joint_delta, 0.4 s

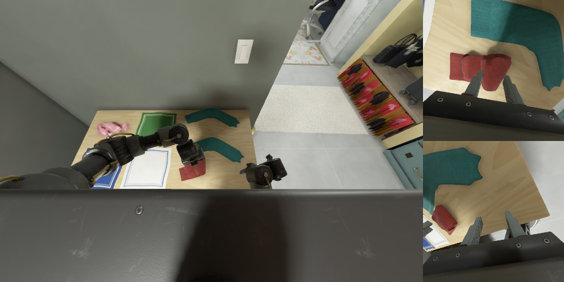R joints -12 -9 -7 113 72 -99 -46, 309 -187 862, 13 32 -94, -34 -87 -35, 50. L joints 41 18 -77 95 -80 -50 172, 382 85 863, 10 -9 -99, 29 -95 11, 44. Torso joints 934. Base. Head 0 62. Camera 114 2 1611, 47 0 -88, 0 -100 0

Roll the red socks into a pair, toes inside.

R499503495503499499506500 L561359370321458531481500 T499 B500500500
